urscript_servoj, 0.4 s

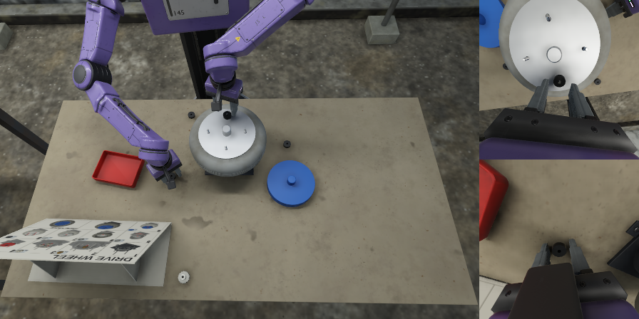R joints 53 27 120 75 -89 -110 -135, 567 -158 12, 0 0 -100, -51 86 0, 40. L joints 127 22 55 108 -39 -76 -117, 439 58 199, 0 0 -100, -45 -89 0, 41. Torso joints 730. Base. Camera 968 67 957, -42 1 -91, 11 99 -3
servoj([0.9169, 0.4644, 2.0887, 1.3153, -1.5503, -1.9261, -2.3593]) # right
rq_move(147) # right
servoj([2.2216, 0.3903, 0.9539, 1.8913, -0.6847, -1.3185, -2.0472]) # left
rq_move(145) # left
set_torso([0.730])
set_base([0.000, 0.000, 0.0000])

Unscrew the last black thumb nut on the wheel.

servoj([0.9470, 0.4837, 2.0846, 1.3535, -1.4968, -1.9726, -2.3162]) # right
servoj([2.2224, 0.3909, 0.9540, 1.8923, -0.6845, -1.3187, -2.0468]) # left
set_base([0.000, 0.000, 0.0004])
